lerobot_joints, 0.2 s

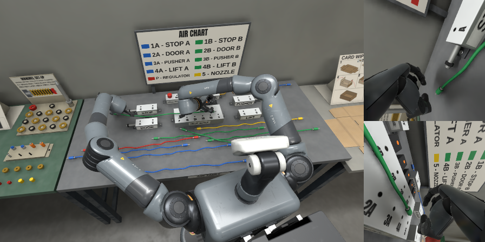R joints 121 33 -115 83 -102 105 -109, 562 -150 88, -21 -74 -64, 89 -41 18, 10, tips 17 28 107, 26 65 109, 6 44 75, -13 40 67. L joints 104 64 -119 62 -97 28 -172, 774 381 55, 28 51 -81, -94 31 -14, 10, tips 17 -28 107, 26 -65 109, 6 -44 75, -13 -41 66. Torso joints 516. Base. Camera -82 229 854, 61 -19 -77, -32 -95 -3
{"right_j1.pos": 121.1, "right_j2.pos": 33.0, "right_j3.pos": -115.4, "right_j4.pos": 82.6, "right_j5.pos": -102.4, "right_j6.pos": 104.5, "right_j7.pos": -109.1, "right_grip.pos": 10, "right_thumb_x.pos": 16.9, "right_thumb_y.pos": 28.0, "right_thumb_z.pos": 107.3, "right_index_x.pos": 25.6, "right_index_y.pos": 64.8, "right_index_z.pos": 108.7, "right_middle_x.pos": 5.6, "right_middle_y.pos": 43.5, "right_middle_z.pos": 74.9, "right_ring_x.pos": -13.1, "right_ring_y.pos": 40.2, "right_ring_z.pos": 66.6, "left_j1.pos": 103.8, "left_j2.pos": 63.9, "left_j3.pos": -119.1, "left_j4.pos": 61.9, "left_j5.pos": -96.5, "left_j6.pos": 28.5, "left_j7.pos": -172.3, "left_grip.pos": 10, "left_thumb_x.pos": 17.5, "left_thumb_y.pos": -28.1, "left_thumb_z.pos": 107.4, "left_index_x.pos": 25.6, "left_index_y.pos": -65.3, "left_index_z.pos": 109.3, "left_middle_x.pos": 5.6, "left_middle_y.pos": -43.9, "left_middle_z.pos": 74.7, "left_ring_x.pos": -13.1, "left_ring_y.pos": -40.7, "left_ring_z.pos": 66.4, "t1.pos": 516.3, "forward.pos": 0.0, "left.pos": 0.0, "turn_left.pos": 0.0}

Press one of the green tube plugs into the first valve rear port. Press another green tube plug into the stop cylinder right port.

{"right_j1.pos": 120.1, "right_j2.pos": 32.4, "right_j3.pos": -115.9, "right_j4.pos": 83.1, "right_j5.pos": -103.2, "right_j6.pos": 103.8, "right_j7.pos": -108.3, "right_grip.pos": 10, "right_thumb_x.pos": 16.6, "right_thumb_y.pos": 27.8, "right_thumb_z.pos": 107.1, "right_index_x.pos": 25.7, "right_index_y.pos": 64.8, "right_index_z.pos": 108.8, "right_middle_x.pos": 5.6, "right_middle_y.pos": 43.5, "right_middle_z.pos": 75.0, "right_ring_x.pos": -13.3, "right_ring_y.pos": 40.4, "right_ring_z.pos": 66.3, "left_j1.pos": 102.9, "left_j2.pos": 61.2, "left_j3.pos": -120.5, "left_j4.pos": 60.5, "left_j5.pos": -100.9, "left_j6.pos": 28.4, "left_j7.pos": -165.6, "left_grip.pos": 11, "left_thumb_x.pos": 17.6, "left_thumb_y.pos": -28.2, "left_thumb_z.pos": 107.4, "left_index_x.pos": 26.1, "left_index_y.pos": -65.5, "left_index_z.pos": 109.3, "left_middle_x.pos": 5.6, "left_middle_y.pos": -43.9, "left_middle_z.pos": 74.8, "left_ring_x.pos": -13.2, "left_ring_y.pos": -40.7, "left_ring_z.pos": 66.1, "t1.pos": 516.1, "forward.pos": 0.0, "left.pos": 0.0, "turn_left.pos": 0.0}
